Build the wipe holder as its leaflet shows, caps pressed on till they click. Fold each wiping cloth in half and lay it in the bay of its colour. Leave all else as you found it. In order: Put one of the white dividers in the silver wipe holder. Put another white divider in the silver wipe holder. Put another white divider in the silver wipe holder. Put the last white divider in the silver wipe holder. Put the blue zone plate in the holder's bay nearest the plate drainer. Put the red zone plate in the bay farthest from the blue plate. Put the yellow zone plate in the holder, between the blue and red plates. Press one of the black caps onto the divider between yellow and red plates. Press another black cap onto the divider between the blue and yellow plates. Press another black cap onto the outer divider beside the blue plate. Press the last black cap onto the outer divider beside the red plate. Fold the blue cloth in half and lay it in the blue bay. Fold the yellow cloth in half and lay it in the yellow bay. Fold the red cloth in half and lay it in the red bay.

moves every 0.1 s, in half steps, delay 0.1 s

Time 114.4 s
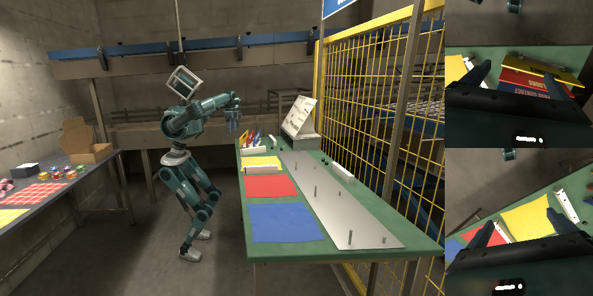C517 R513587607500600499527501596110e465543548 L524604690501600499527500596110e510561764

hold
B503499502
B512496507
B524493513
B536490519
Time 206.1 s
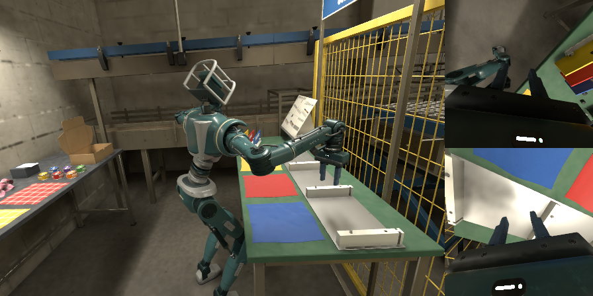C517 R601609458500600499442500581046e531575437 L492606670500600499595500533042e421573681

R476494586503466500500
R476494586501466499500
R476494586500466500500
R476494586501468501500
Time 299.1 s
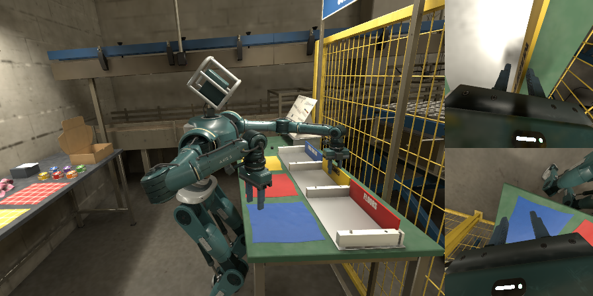C517 R524606417499600500449499586046e454571395 L637631519500600500600500497034e585578574

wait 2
L500480500
L500456500
L500432503500496500500
L503422508500490500500
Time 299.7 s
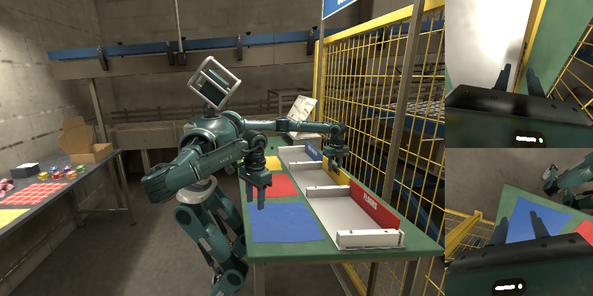C517 R524606417499600500449499586046e454571395 L638627520500600500600500497034e586576574

L506442525500480500500
L508472540500472500500
L511490548500466500500
L511496548500466500500
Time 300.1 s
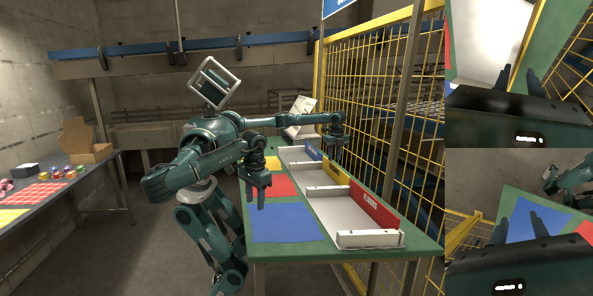C517 R524606417499600500449499586046e454571395 L639614525500600500599500512034e586571578

L511500548500466500500
L510500547501466499500e499494533
L510498547503466500500
L511496548500466500500
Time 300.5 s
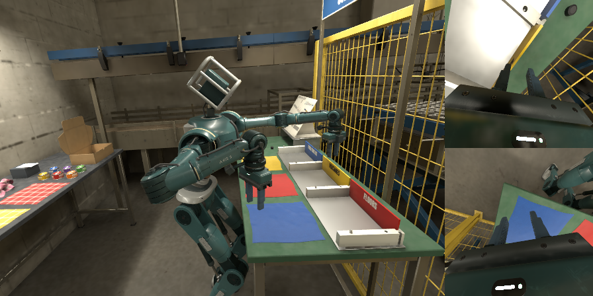C517 R524606417499600500449499586046e454571395 L641614536501600500593499538034e586571585

L513498547500464500500
L511500548500466500500
L511498548500466500500
L511498548500466500500
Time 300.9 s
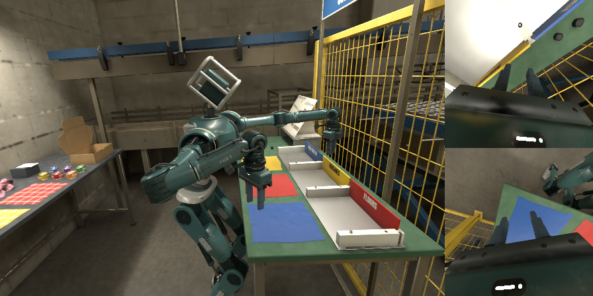C517 R524606417499600500449499586046e454571395 L644613546500600501579499561034e585571591

L511500545500466500500
L511500545501466499500
L510502541501466499500
L510504541500466500500
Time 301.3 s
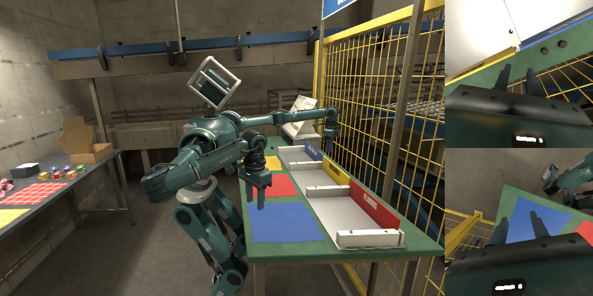C517 R524606417499600500449499586046e454571395 L647613557500600501560499580034e584571596

L510506538500466500500
L510508538500466500500
L510508538500466500500
L510506538501466499500
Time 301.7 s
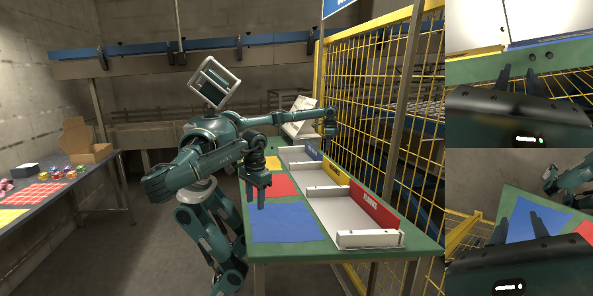C517 R524606417499600500449499586046e454571395 L649614565500600501537499593034e583572600

Re501500499 L510506538501466499500e496496516
L508506537500466500500
L507504530500472500500
L506504520500482500500
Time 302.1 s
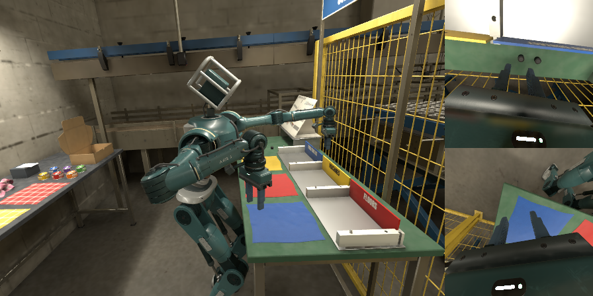C517 R524606417499600500449499586046e454571395 L651616574500600501511499599034e582571602

L503502511500490500500
hold
hold
hold
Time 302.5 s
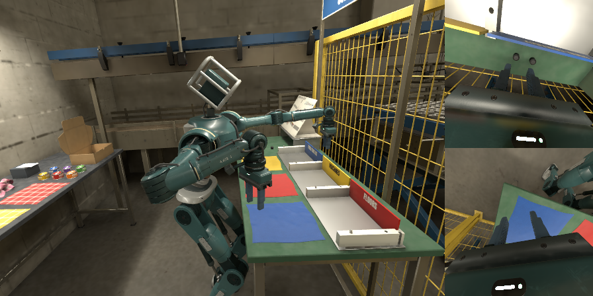C517 R524606417499600500449499586046e454571395 L652616577500600501502499600034e582572603

hold
L501510499
L504522499499500499500
L506534497
L506542497
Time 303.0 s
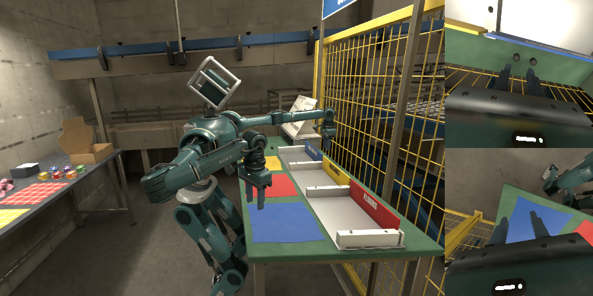C517 R524606417499600500449499586046e454571395 L652619576500600501502499600034e582573603

L506548494500502500500
L506546494499502499500
L506546497
L503546500
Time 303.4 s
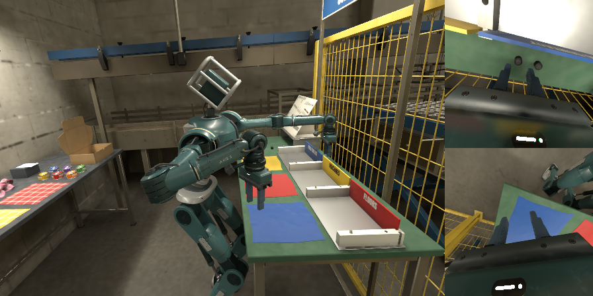C517 R524606417499600500449499586046e454571395 L654629575500600500503500600034e583577601

L501548499
L500546500
L500536500
L500526500
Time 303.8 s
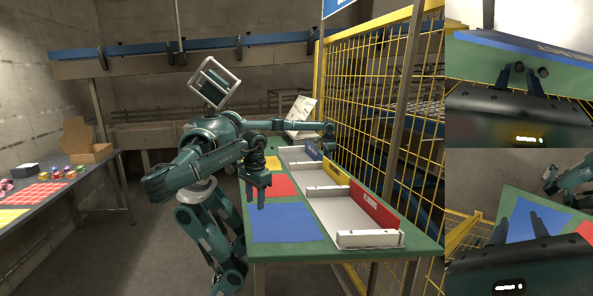C517 R524606417499600500449499586046e454571395 L654639575501600500502500600034e582582600

hold
L500504500
hold
hold
hold
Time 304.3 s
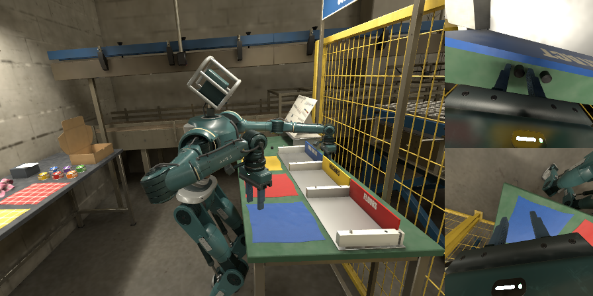C517 R524606417499600500449499586046e454571395 L654643575501600500502500600034e582584600

L500500500500500500467
hold
hold
hold
hold
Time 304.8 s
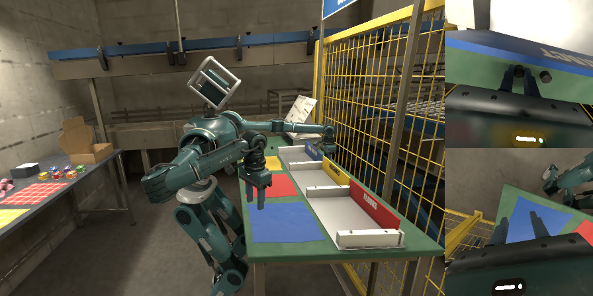C517 R524606417499600500449499586046e454571395 L654643575501600500502500600020e582584600

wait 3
L500480500
L500456500e504474504
L500432500499500501500
L500416500
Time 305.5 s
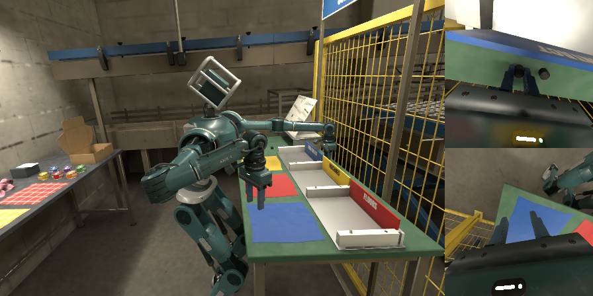C517 R524606417499600500449499586046e454571395 L654638575501600500503500600020e582581600

L497412497
L492416489
L475442466
L458470441501500501500
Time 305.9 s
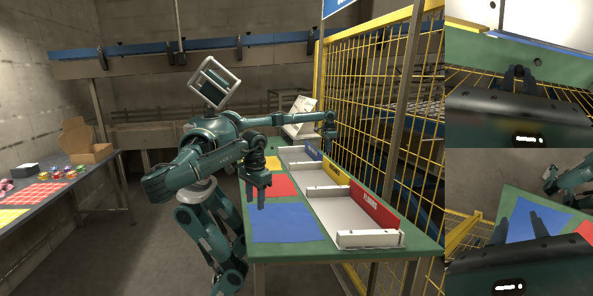C517 R524606417499600500449499586046e454571395 L653619574500600499503501600020e583573601

L451488428e499498510
L448496425e500500506
L448498425e500504500
L446500426e503506492
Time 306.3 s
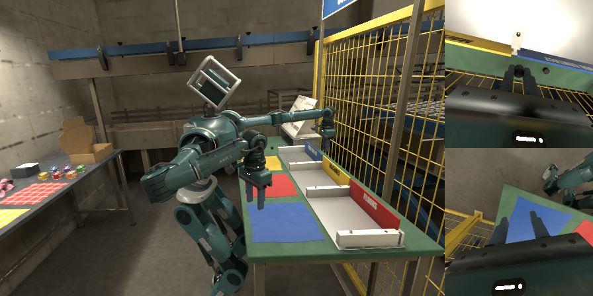C517 R524606417499600500449499586046e454571395 L643615560500600500503500600020e582572603

L448498425e504504484
L446498424e506502480
L448498425
L448498425
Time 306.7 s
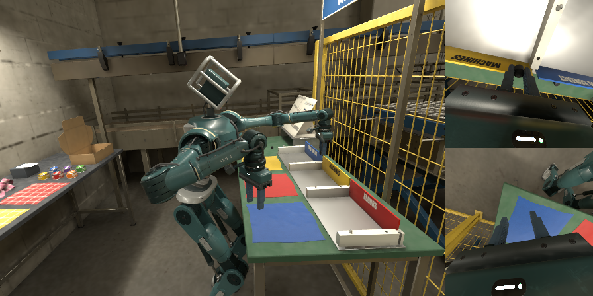C517 R524606417499600500449499586046e454571395 L631614543500600500502500600020e583573600

L449498424
L453500422
L459502419
L463504418
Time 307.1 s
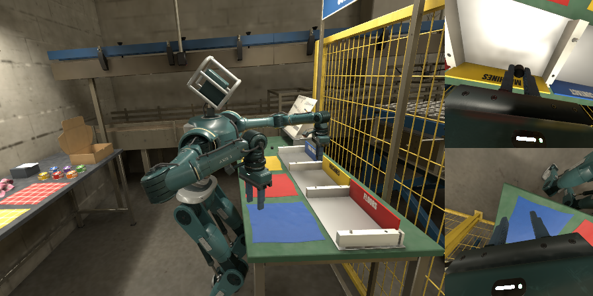C517 R524606417499600500449499586046e454571395 L619614526500600500502500600020e585574591

L463506418e506494438
L463506418
L465506417
L465506417
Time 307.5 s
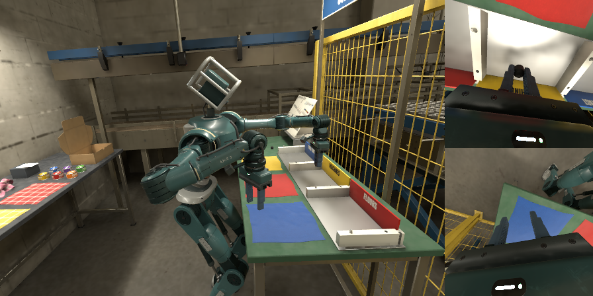C517 R524606417499600500449499586046e454572395 L611615508499600500503500600020e586574578

L463506418
L465508419499500499500
L472512438
L483512460
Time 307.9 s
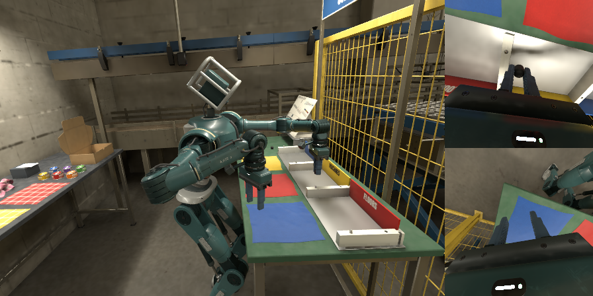C517 R524606417499600500449499586046e454572395 L602617489499600500502500600020e584574561

L493508482
hold
hold
hold
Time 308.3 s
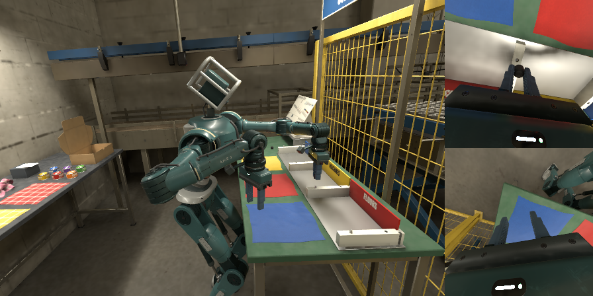C517 R524606417499600500449499586046e454572395 L600618484500600500502500600020e582575557

hold
L500510497
L501522496
L501526496501500499500e499504496
L500524494
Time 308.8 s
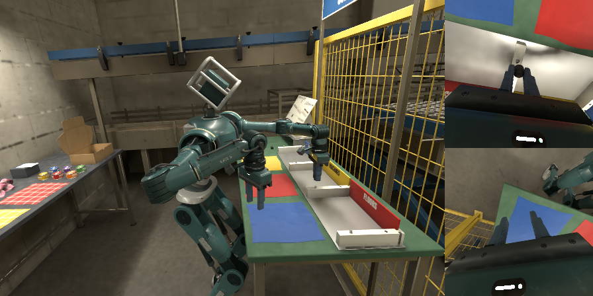C517 R524606417499600500449499586046e454572395 L600621484500600500502500600020e582576556

L500524494
L500526497
hold
L501504501
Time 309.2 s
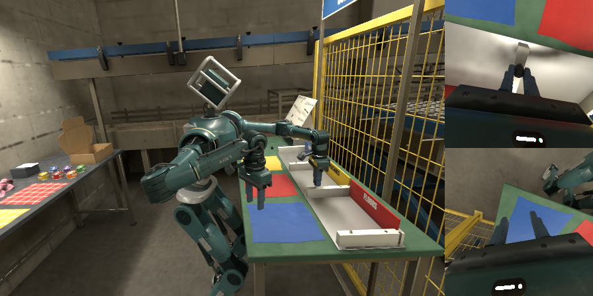C517 R524606417499600500449499586046e454571395 L600626482500600500502500600020e582578555

hold
L500500500
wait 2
L500502500
L501504501
L501508501
L501510501
L501512501
L500500500
hold
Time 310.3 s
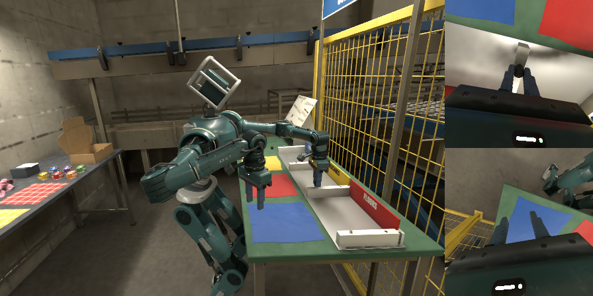C517 R524606417499600500449499586046e454571395 L600627483500600500503500600020e582579556

L500502500
hold
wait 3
L499500501
hold
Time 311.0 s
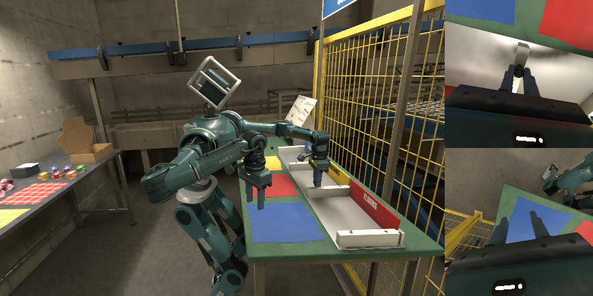C517 R524606417499600500449499586046e454571395 L600627483500600500502500600020e582579556

L499500501
L499500501
hold
L500502500
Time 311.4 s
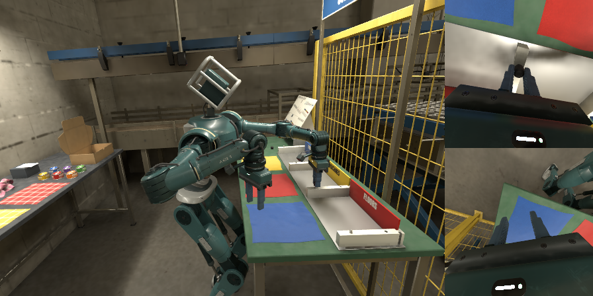C517 R524606417499600500449499586046e454571395 L600627483500600500502500600020e582579556

L500504500
L500504500
L500506500
L500506500
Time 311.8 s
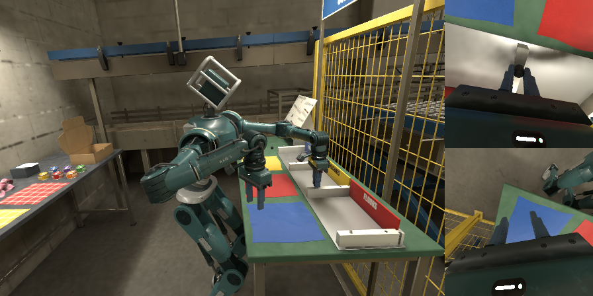C517 R524606417499600500449499586046e454571395 L600627483500600500502500600020e582579556

L501508501
L501508501
L501506501
L501504501
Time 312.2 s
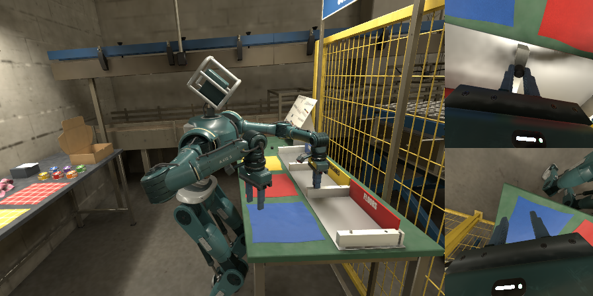C517 R524606417499600500449499586046e454571395 L600629483500600500502500600020e582580556

L501504501
L501504501
L501506501
hold
L501506501
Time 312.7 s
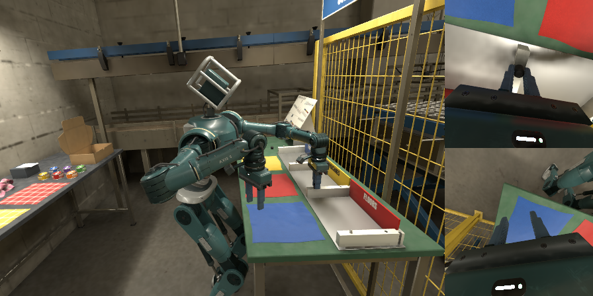C517 R524606417499600500449499586046e454571395 L600629483500600500502500600020e582580556

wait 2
L501508501
L501514501
L501518501
L501520501
L503522503
L503524503
hold
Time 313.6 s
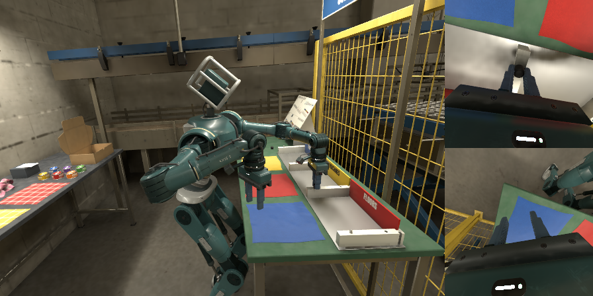C517 R524606417499600500449499586046e454571395 L600630483500600499502501600020e582580556

L503526503
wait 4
L503512500
L503522503
hold
L503524503
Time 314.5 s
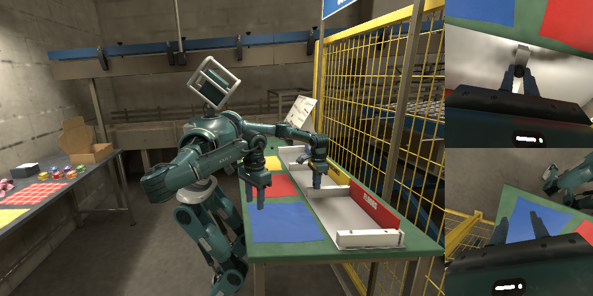C517 R524606417499600500449499586046e454571395 L600630483500600499502501600020e582581556

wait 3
L503520503
L503516503
L503512503
L503508503
L503506503
L503504503
hold
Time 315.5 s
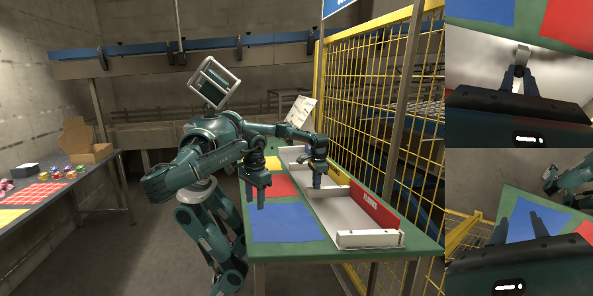C517 R524606417499600500449499586046e454571395 L600630483500600499502501600020e582581556

hold
hold
hold
hold
L501502501
L501500501
L501498501
L501496501
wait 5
L500500500500500500500
hold
hold
hold
L500500500500500500515
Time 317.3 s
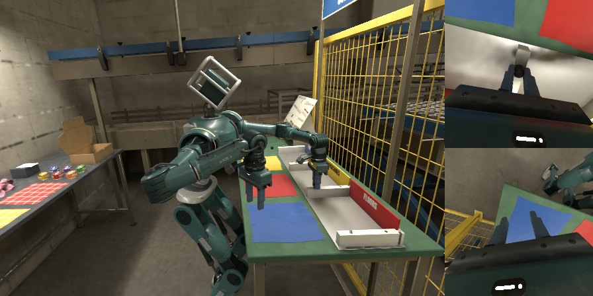C517 R524606417499600500449499586046e454571395 L600630483500600499502501600020e582581556

hold
hold
hold
hold
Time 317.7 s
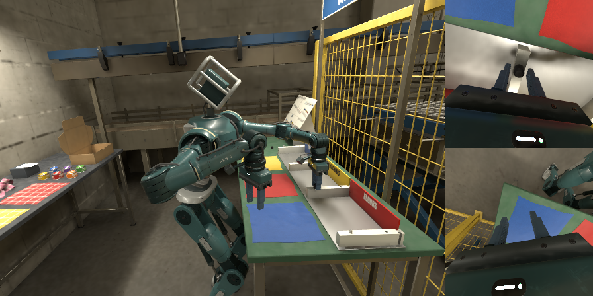C517 R524606417499600500449499586046e454571395 L600630483500600499502501600035e582581556

hold
L500478500503500500500
L501452504
L508436517
L517434534
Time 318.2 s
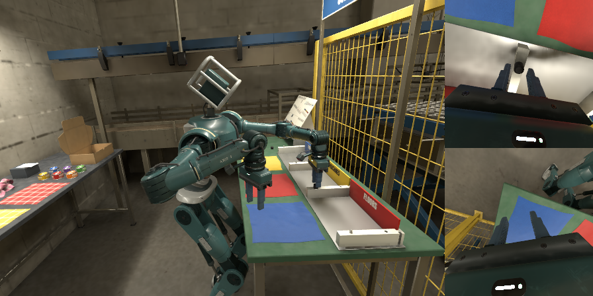C517 R524606417499600500449499586046e454571395 L600624483500600501502499600035e582578556

L530454558
L539480576501500501500
L542494585e511498574
L541498586e508498574
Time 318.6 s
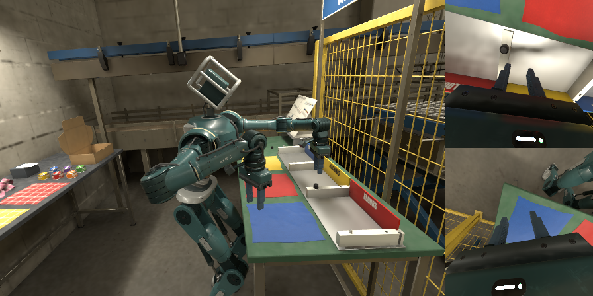C517 R524606417499600500449499586046e454571395 L606614495500600501502499600035e585574565

L544496586e504496572
L544496586
L542496585
L542496585
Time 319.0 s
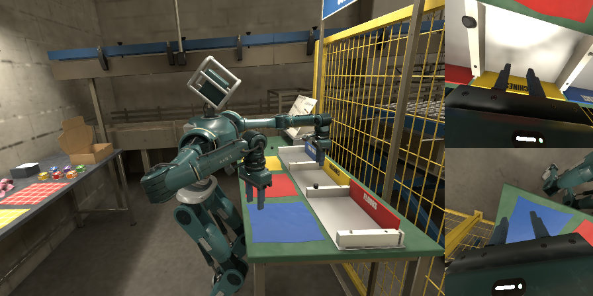C517 R524606417499600500449499586046e454571395 L616613514500600501502499600035e586574581

L542494585
L542496588
L542498588
L544498586
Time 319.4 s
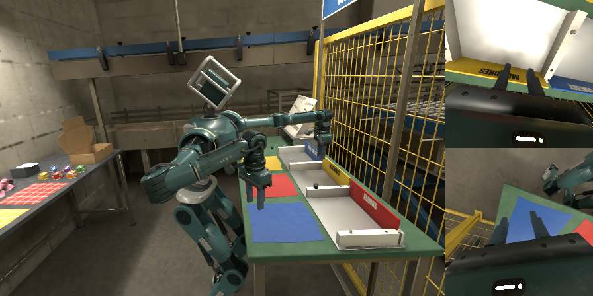C517 R524606417499600500449499586046e454571395 L626612533500600501502499600035e584574594

L544500583e491492540
L542500585e490490535
L544500586500500500500e490494530
L544502586e493498524
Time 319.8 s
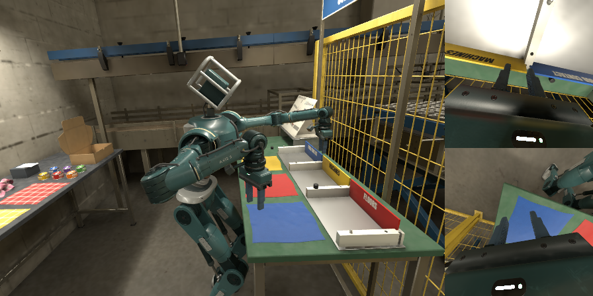C517 R524606417499600500449499586046e454571395 L635612552500600501502499600035e582573603

L544502583e491494517
L542500585
L544498586
L542504585
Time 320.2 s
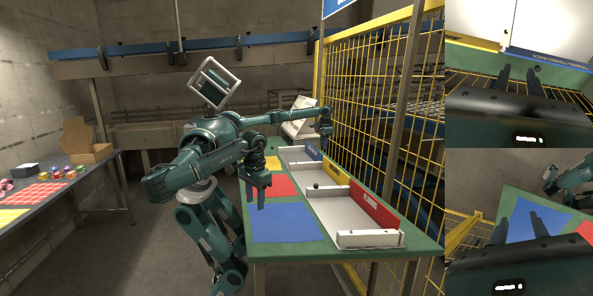C517 R524606417499600500449499586046e454572395 L645613571500600501503499600035e581572607

L538522575
L532540561
L520568537
L507586513
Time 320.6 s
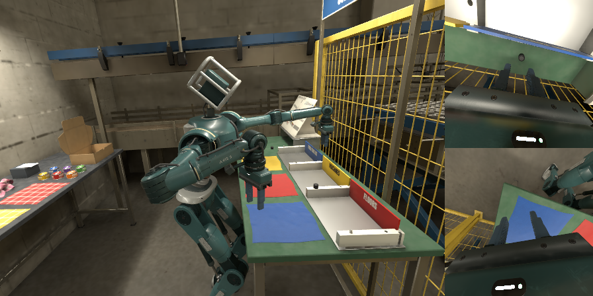C517 R524606417499600500449499586046e454572395 L654617588500600501503499600035e581572605

L501576501
L501552499
L501526499
L499508499
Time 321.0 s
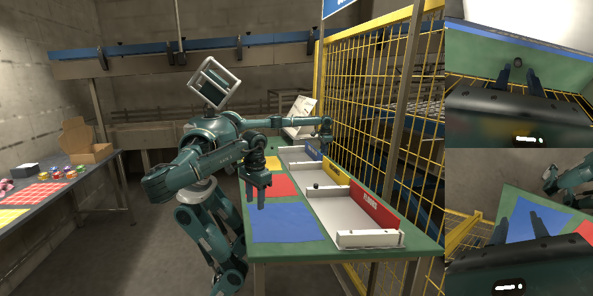C517 R524606417499600500449499586046e454572395 L655633590500600501502499600035e581579605

hold
L500500500
hold
hold
L500510500
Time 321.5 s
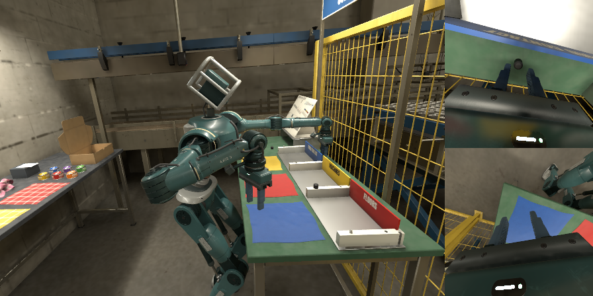C517 R524606417499600500449499586046e454572395 L655634590500600501502499600035e581580605

L501522499
L501528499
L500528497497500500500
L500526500
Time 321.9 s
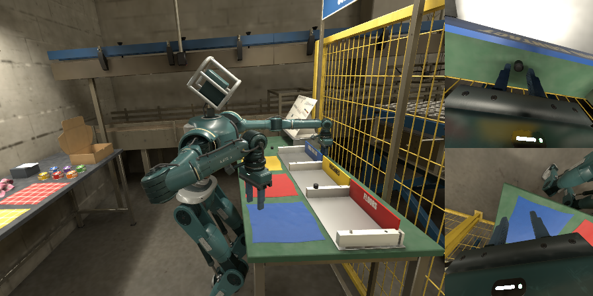C517 R524606417499600500449499586046e454572395 L655638590500600501502499600035e581582604

L500524500
L500514500e503498497
L500504500
hold
